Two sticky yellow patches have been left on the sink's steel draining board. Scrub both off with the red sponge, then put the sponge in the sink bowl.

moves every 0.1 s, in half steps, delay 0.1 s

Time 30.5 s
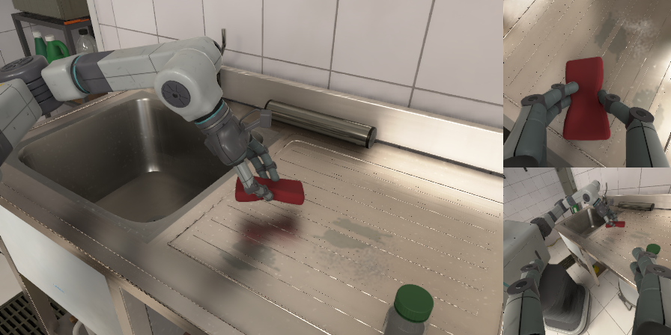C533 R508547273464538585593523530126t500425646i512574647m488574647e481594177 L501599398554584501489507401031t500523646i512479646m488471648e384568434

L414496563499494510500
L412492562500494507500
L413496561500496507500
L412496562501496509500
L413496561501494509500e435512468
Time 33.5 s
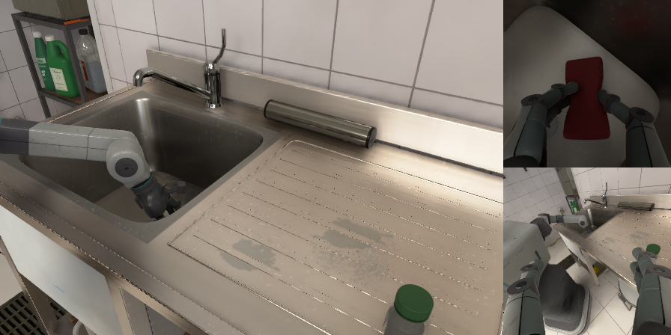C533 R508547273464538585593523530126t500425646i512574647m488574647e481594177 L453665434537593505502505400031t500523646i512479646m488471648e343580416

L497544499e520508513
L499524498e513506509
hold
hold
hold
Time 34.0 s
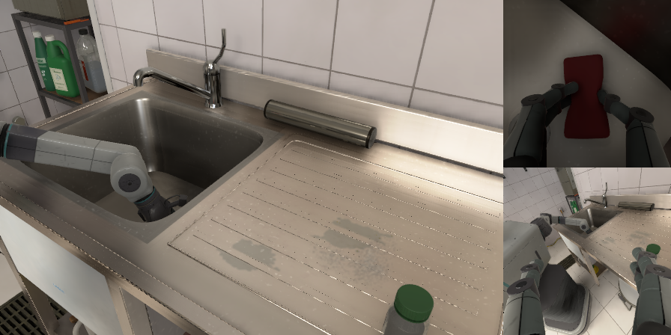C533 R508547273464538585593523530126t500425646i512574647m488574647e481594177 L453672434537593506502505400031t500523646i512480646m488471648e345581417

hold
L499502498
L499506498
L499508498
L499508498
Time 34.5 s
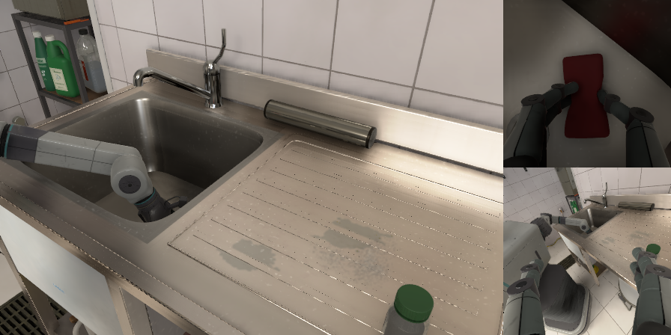C533 R508547273464538585593523530126t500425646i512574647m488574647e481595177 L453673434537593506502505400031t500523646i512480646m488471648e346581417

L499508498
L499496498
hold
hold
L499496498
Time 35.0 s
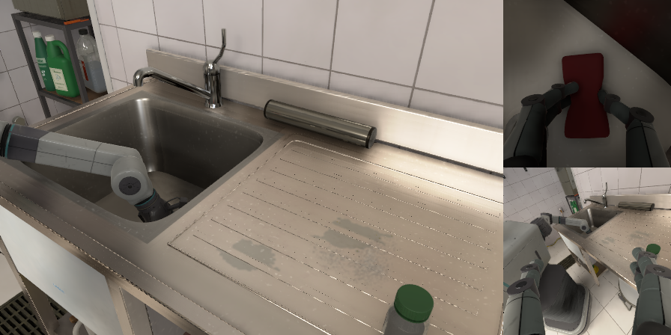C533 R508547273464538585593523530126t500425646i512574647m488574647e481595177 L453674434537593506502505400030t500523646i512480646m488471648e346581418

hold
hold
Lt500496499
Lt500502500i500494501m500502499
Lt500514500i500484501m500491499
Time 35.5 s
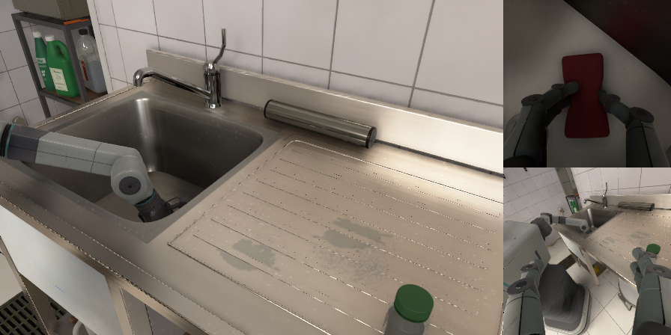C533 R508547273464538585593523530126t500425646i512574647m488574647e481595177 L453674434537593506502505400032t500524646i512479646m488471648e346581418

Lt500522499i500476501m500484499
Lt500520499i500477500m500486499
Lt500513499i500480500m500489499
Lt500505500i500485499m500493499
Lt500501500i500489499
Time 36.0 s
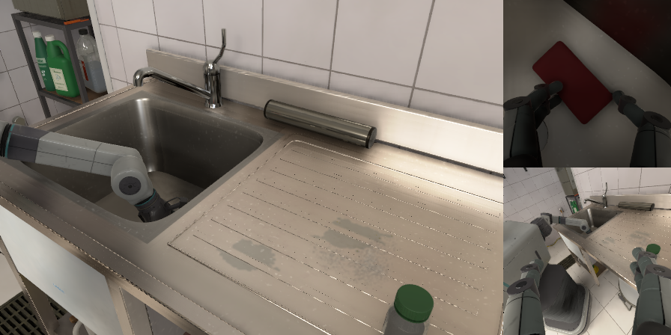C533 R508547273464538585593523530126t500425646i512574647m488574647e481595177 L453674434537593506502505400079t500548646i512452647m488452646e346581418

Lt500502500i500491499m500497500
L497492499t500508500i500488499m500494501
L499486498501498502500t500513500i500483498m500490500
L499468498t500511500i500491500
L499448498502500499500i500501501m500495500e490496492
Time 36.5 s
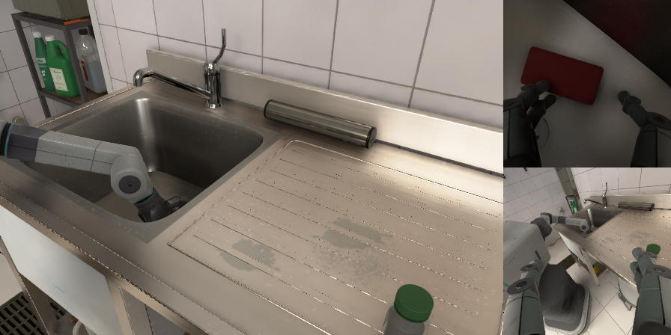C533 R508547273464538585593523530126t500425646i512574647m488574647e481595177 L453671434536593506503506400104t500559646i512433645m488442647e345580417

L497424499501500497500e478496483
L497402499i500505501e477496482
L500388500501500497500e480494484
L500386500501500497500e485492488
L500384500501500497500e489496490
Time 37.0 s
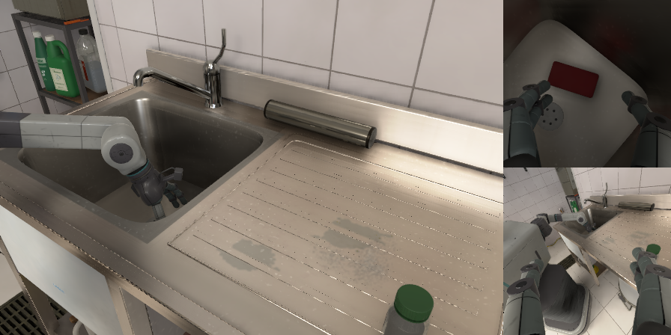C533 R508547273464538585593523530126t500425646i512574647m488574647e481595177 L453647434539592507503506400105t500561646i512439646m488440647e339579412

L497386499501500497500e494496494
L497386499e497498499
L497386499501500497500e506492506
L500386500500500496500e511494510
L499384498e514494515
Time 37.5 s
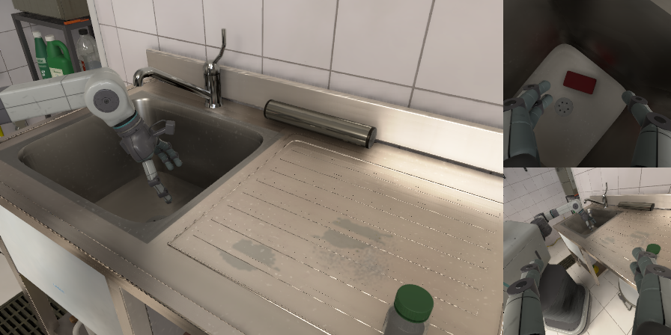C533 R508547273464538585593523530126t500425646i512574647m488574647e481594177 L453617435541591507503507400105t500561646i512439646m488440647e337577411

L493388500501502497500e517494515
L486390500501502497500e513490513
L477414498e507496507
L473436495
L479468497
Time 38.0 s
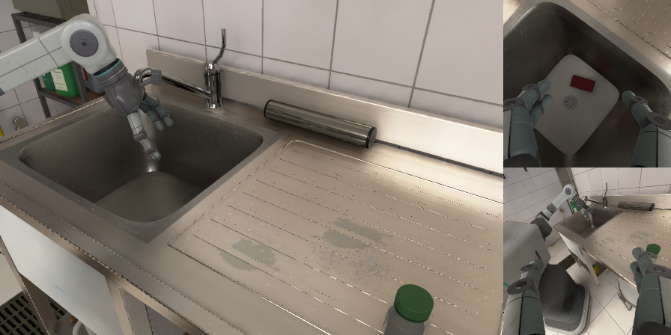C533 R508547273464538585593523530126t500425646i512574647m488574647e481594177 L449593434543590507502507400105t500561646i512439646m488440647e338577412

L490488499
hold
hold
hold
hold
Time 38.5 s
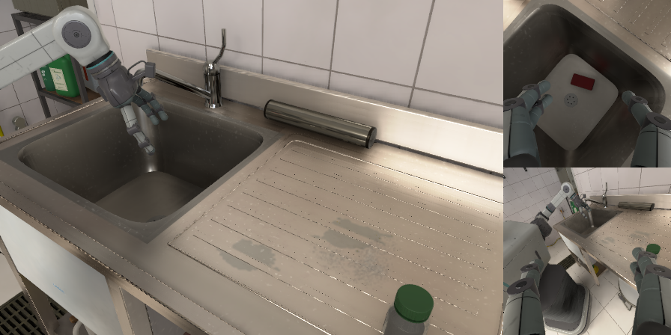C533 R508547273464538585593523530126t500425646i512574647m488574647e481595177 L448592435542590507502506400105t500561646i512439646m488440647e338577412

hold
hold
hold
hold
hold
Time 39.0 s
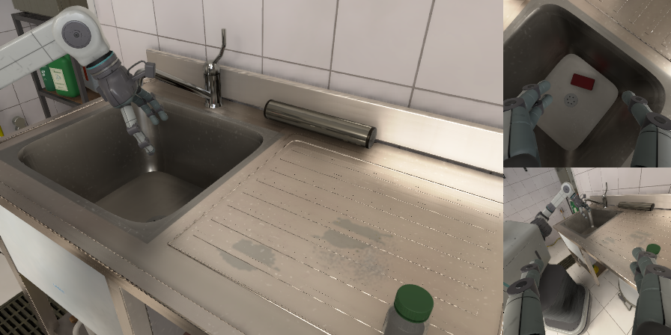C533 R508547273464538585593523530126t500425646i512574647m488574647e481595177 L448592435542590507502506400105t500561646i512439646m488440647e338577412

hold
hold
hold
hold
hold
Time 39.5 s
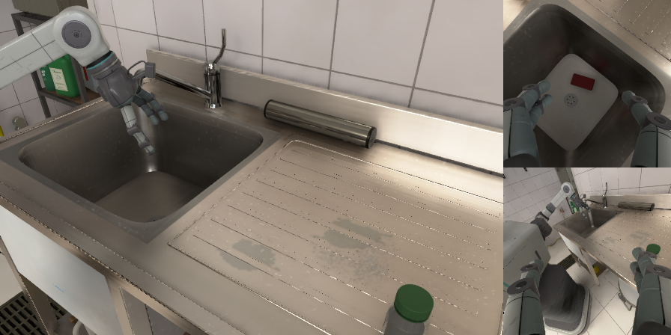C533 R508547273464538585593523530126t500425646i512574647m488574647e481595177 L448592435542590507502506400105t500561646i512439646m488440647e338577412

hold
hold
hold
hold
hold
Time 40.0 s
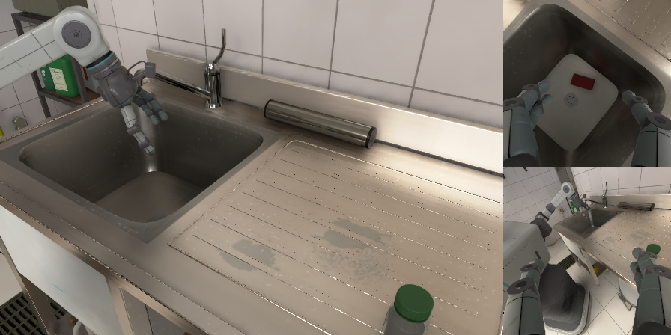C533 R508547273464538585593523530126t500425646i512574647m488574647e481595177 L448592435542590507502506400105t500561646i512439646m488440647e338577412

done
